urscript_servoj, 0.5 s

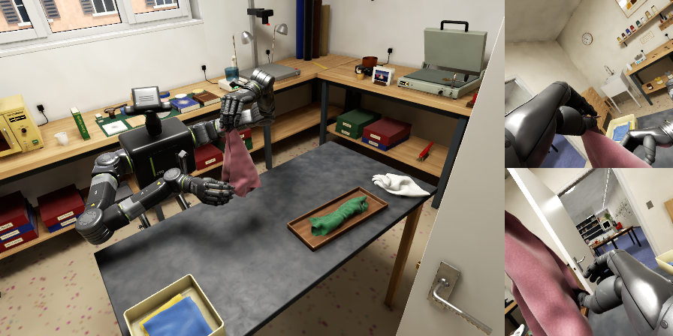R joints 91 28 -76 117 1 -65 145, 575 55 226, 53 83 -19, 83 -45 34, 28, tips 15 25 124, 21 68 125, 4 69 126, -12 69 122, -27 71 109. L joints 123 40 -65 74 131 -62 -23, 529 93 427, 22 -61 -76, -26 72 -64, 0, tips 15 -39 125, 21 -53 126, 2 -48 125, -12 -47 122, -28 -49 109. Torso joints 178. Base. Camera 1303 -333 823, -70 47 -54, 59 80 -8
servoj([1.5928, 0.4873, -1.3183, 2.0398, 0.0126, -1.1303, 2.5271]) # right
rq_move(179) # right
set_thumb([0.015, 0.025, 0.124]) # right
set_index([0.021, 0.068, 0.125]) # right
set_middle([0.004, 0.069, 0.126]) # right
set_ring([-0.012, 0.069, 0.122]) # right
set_little([-0.027, 0.071, 0.109]) # right
servoj([2.1501, 0.7032, -1.1259, 1.2936, 2.2889, -1.0800, -0.4031]) # left
rq_move(255) # left
set_thumb([0.015, -0.039, 0.125]) # left
set_index([0.021, -0.053, 0.126]) # left
set_middle([0.002, -0.048, 0.125]) # left
set_ring([-0.012, -0.047, 0.122]) # left
set_little([-0.028, -0.049, 0.109]) # left
set_torso([0.178])
set_base([0.000, 0.000, 0.0000])

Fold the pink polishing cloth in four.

servoj([1.5942, 0.4873, -1.3173, 2.0400, 0.0146, -1.1310, 2.5263]) # right
rq_move(185) # right
set_thumb([0.015, 0.027, 0.124]) # right
set_middle([0.004, 0.066, 0.126]) # right
set_ring([-0.012, 0.067, 0.122]) # right
set_little([-0.027, 0.069, 0.109]) # right
set_thumb([0.020, -0.078, 0.105]) # left
set_index([0.019, -0.029, 0.115]) # left
set_middle([0.005, -0.039, 0.120]) # left
set_base([0.000, 0.000, -0.0003])
